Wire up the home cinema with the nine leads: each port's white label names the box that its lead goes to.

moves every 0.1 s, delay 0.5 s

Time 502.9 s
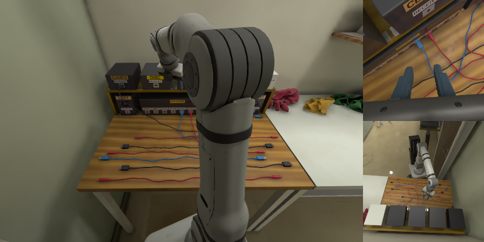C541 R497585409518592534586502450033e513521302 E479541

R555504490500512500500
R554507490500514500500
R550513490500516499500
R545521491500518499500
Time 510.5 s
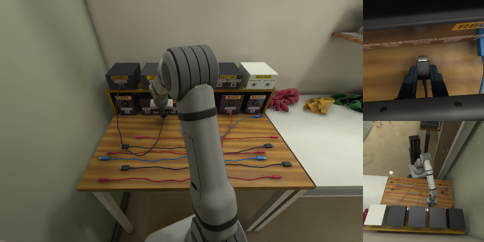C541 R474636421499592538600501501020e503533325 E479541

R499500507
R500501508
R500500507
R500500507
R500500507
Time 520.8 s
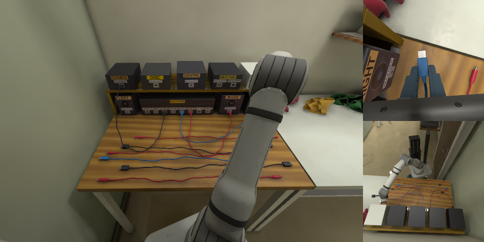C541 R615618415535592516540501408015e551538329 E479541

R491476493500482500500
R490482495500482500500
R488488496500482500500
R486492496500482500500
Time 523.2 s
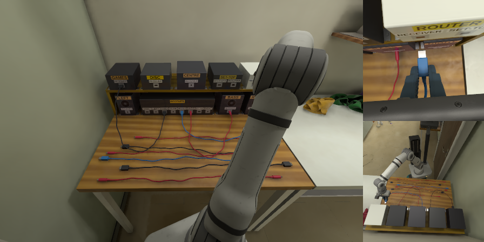C541 R595594419500592538600500501015e547531318 E479541

R500500509501500500500
R500500510
R500500512
R500500513
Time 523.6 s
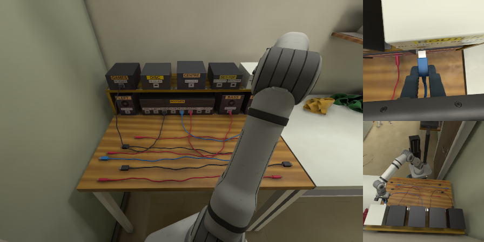C541 R595594424500592538600500501015e548533321 E479541

R500501513
R500501510
R500501506
R500500503
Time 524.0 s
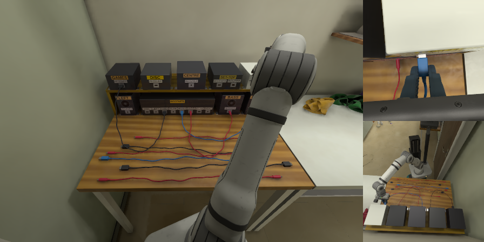C541 R595594427500593538600500501015e549534324 E479541

R500500500
R500500498
hold
hold
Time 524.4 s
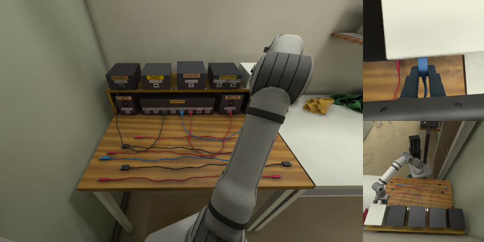C541 R595594428500593537600500501015e550536327 E479541

R500500500
R500500501499500500513
R500500502
hold
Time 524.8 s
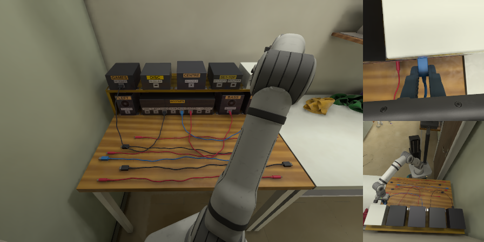C541 R595594428500592539600500501015e549535324 E479541

hold
hold
hold
R500491495
R499482490
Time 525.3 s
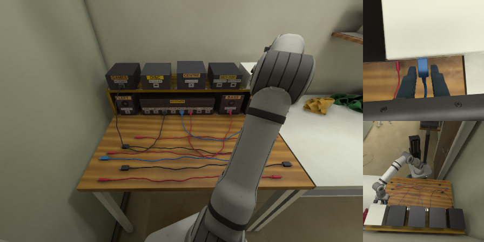C541 R595594428500592538600500501027e549535325 E479541

R491476485500498500500
R479477482500496500500
R464484483500492500500
R452493484500490500496
R446501486500489500500
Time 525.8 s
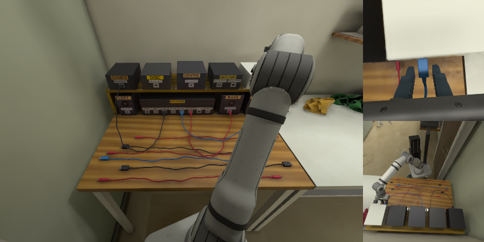C541 R595593427500592538600500501028e549535324 E479541

R445501486500488500500
R445501486500488500500
R445501487500488500500
R445501487499488501500
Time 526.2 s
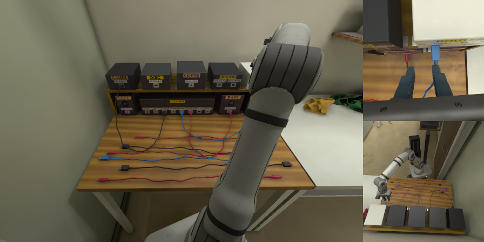C541 R586584421498592539600499507028e544529317 E479541

R446501487499488501500
R446502487500488501500
R445502486500488500500
R446501486500488500500
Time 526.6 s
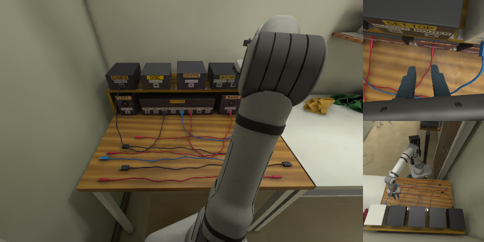C541 R563584415492592538597499524024e534523307 E479541

R446501486500488500500
R445501486500488501500
R445501486499489501500
R446502486499489501500
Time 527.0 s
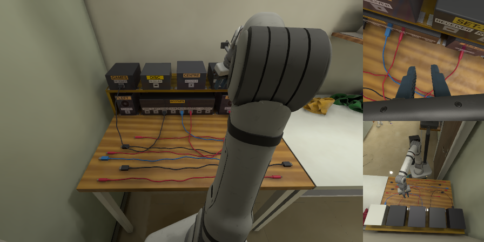C541 R539585409485592536591499540024e527520299 E479541

R446502486500488500500
R446503486500487500500
R446506487500487501500
R447512487500485501500
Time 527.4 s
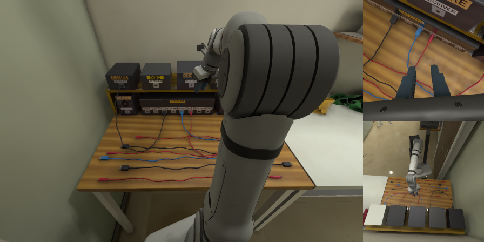C541 R516586403480592533583499556024e523519292 E479541

R449517487500484500500
R453524488500482500500
R458530488500481501500
R464536490499481501500
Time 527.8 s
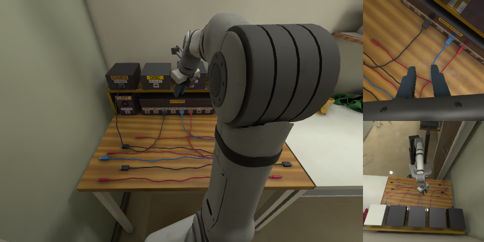C541 R493587397475593528572499569024e520519290 E479541

R469539491499481501500
R473542493500481500500
R477543492500481500500
R479543493500482500500
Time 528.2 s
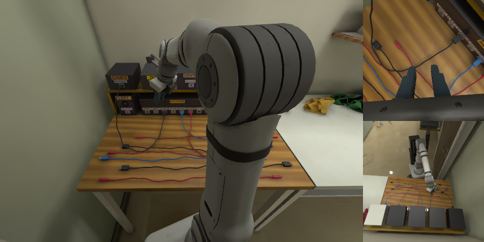C541 R471594392469593522554498584024e516519293 E479541

R480541494500483501500
R485532495500487501500
R490521496500491500500
R495509498
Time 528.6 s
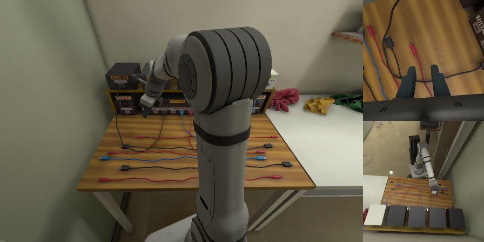C541 R457611388464593511528499596024e511522302 E479541

hold
R500500500
hold
R500501500
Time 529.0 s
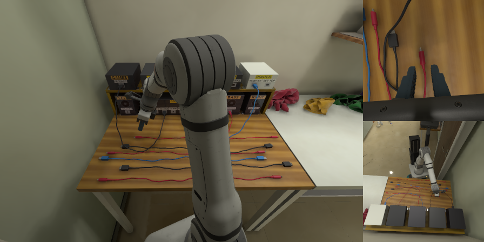C541 R449628385462593502504499600024e505526312 E479541

R496508500
R492516500
R490521500
R492523500
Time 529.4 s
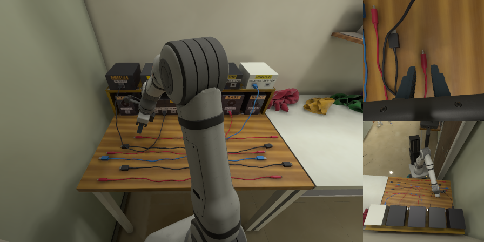C541 R447630385462593501500499600024e503527313 E479541

R496521499
R499517500
R500508500
hold
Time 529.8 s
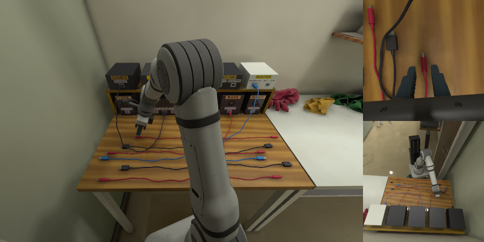C541 R445635385462593501500499600024e502528315 E479541

hold
R500500500500500500476
hold
hold
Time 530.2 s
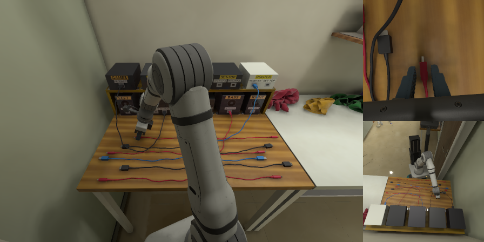C541 R443643385462593501501499600024e499531320 E479541

hold
hold
hold
hold
hold
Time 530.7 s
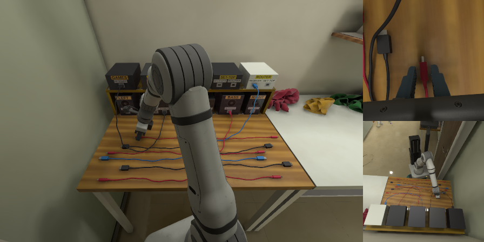C541 R443643385462593501501499600019e499531320 E479541

R500490500500502500500
R500479499500505500500
R501465497500508500500
R501457494500510500500
R501458483500512500500
R502466473500512500500
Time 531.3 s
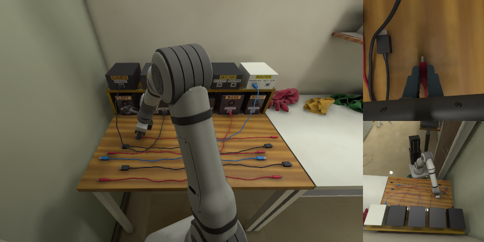C541 R443643385462593501501499600011e499531320 E479541

R511478473500513500500
R522488480500515500500
R530495488500518500500
R535497494500519500500
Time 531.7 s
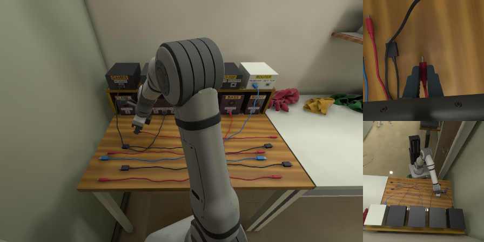C541 R443630384463593505511499599011e503526312 E479541

R538499499500519500500
R540500502500519500500
R539500503500519499500
R538501503499519499500
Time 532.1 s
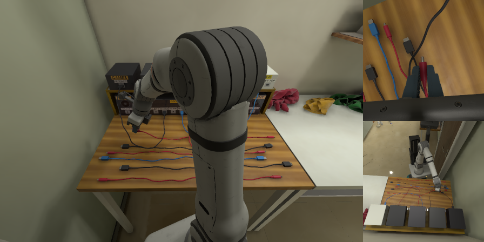C541 R448620373464592513531499595011e510520296 E479541

R535501508500519500500
R531502513500520500500
R525504520500520499500
R520505526500519499500
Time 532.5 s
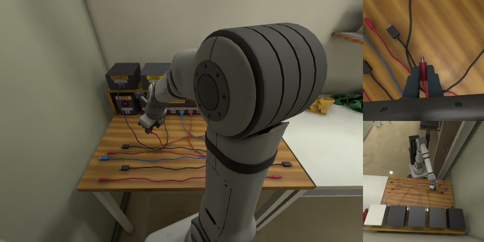C541 R464619372468592523556499583011e517518287 E479541

R514506533500519500500
R509506539500519500500
R505508545500519500500
R503510548501519500500
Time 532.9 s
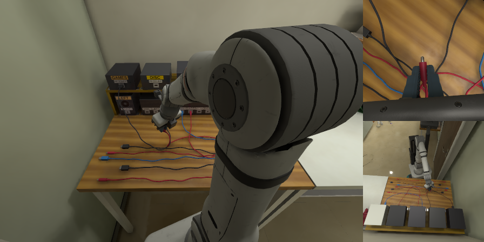C541 R479619376475592530578500563011e519518283 E479541

R502512549501519500500
R501515547500517500500
R500520541500514500500
R500524534501510500500
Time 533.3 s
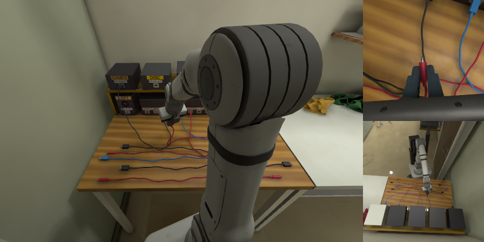C541 R485622389485592535592500539011e517519293 E479541

R500523525501506500500
R500519517501504500500
R500510508
R499503502500500500500
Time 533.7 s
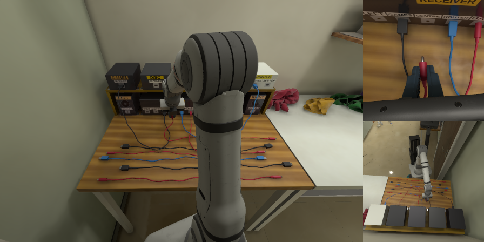C541 R486627410495593538599500513011e511525311 E479541

R500499499
hold
hold
hold
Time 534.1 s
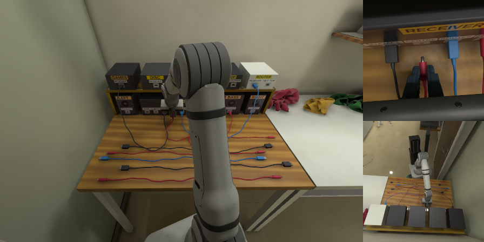C541 R487637421499592538600500501011e508531324 E479541

R500500504
R500501508
R500501509
R500500508
R500499507
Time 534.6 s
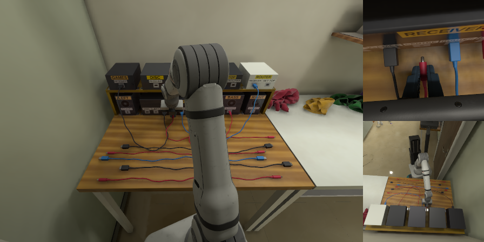C541 R486637422499592538600500501011e508532325 E479541

R500500507
R500500507
R500500508
R500500511
